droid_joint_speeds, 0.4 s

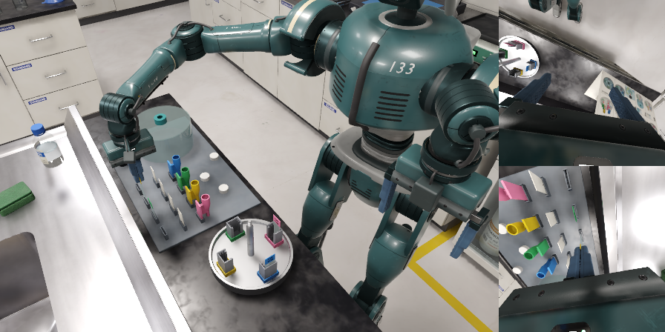R joints 79 58 -85 82 -95 84 -54, 509 -374 119, 0 0 -100, 98 -19 0, 0. L joints -22 126 40 125 125 -82 52, 334 249 325, 0 0 -100, 0 100 0, 110. Torso joints 466. Base. Camera 771 355 797, -49 -55 -67, -73 68 -3

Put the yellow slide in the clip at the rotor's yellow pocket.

[0.21, -0.11, 0.11, 0.21, 0.07, 0.31, 0.29, 1.00, 0.00, 0.00, 0.00, 0.00, 0.00, 0.00, 0.00, 0.00, 0.000, 0.000, 0.000, 0.000]
